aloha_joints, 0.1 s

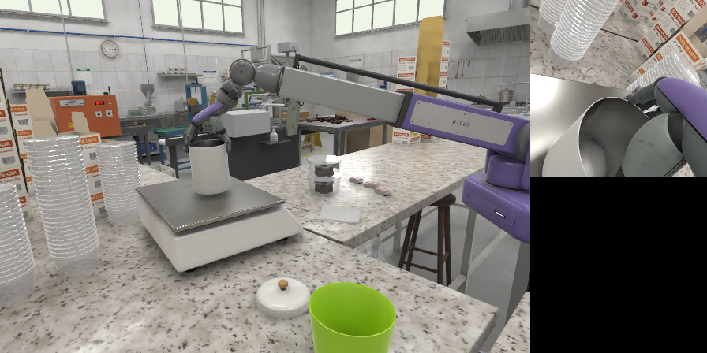R joints -2 105 297 -1 -68 2, 914 37 1165, -1 0 -100, 100 0 -1, 93, tips 15 -10 121, 21 109 117, 4 106 122, -12 106 119, -28 99 99. Torso joints 670. Camera 683 921 1326, 8 -96 -26, -100 -7 -3
[-0.029, 1.828, 0.297, -0.021, -1.187, 0.029, 1.00, 0.015, -0.010, 0.121, 0.021, 0.109, 0.117, 0.004, 0.106, 0.122, -0.012, 0.106, 0.119, -0.028, 0.099, 0.099, 0.670]

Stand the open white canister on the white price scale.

[-0.030, 1.814, 0.293, -0.024, -1.169, 0.034, 0.94, 0.015, 0.005, 0.123, 0.020, 0.097, 0.121, 0.004, 0.103, 0.123, -0.012, 0.103, 0.120, -0.028, 0.100, 0.099, 0.670]
